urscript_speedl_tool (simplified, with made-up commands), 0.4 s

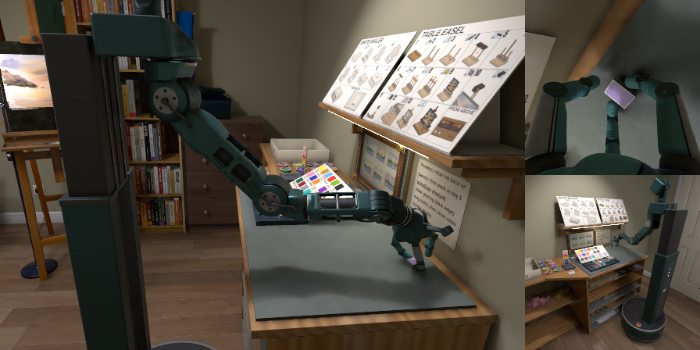R 454 506 798, 42 90 13, -86 44 -26, 42, tips 0 -30 152, 26 15 153, -25 15 152. Base. Camera 1361, 1 32 95, 100 -3 0

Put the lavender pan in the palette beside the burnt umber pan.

speedl(in_tool([0.000, 0.000, 0.000, 0.00, 0.00, 0.00]), a=5)
rq_move(222)
set_thumb([0.000, 0.000, 0.000])
set_index([-0.029, -0.017, -0.007])
set_middle([0.028, -0.017, -0.007])
set_base([0.000, 0.000, 0.000])
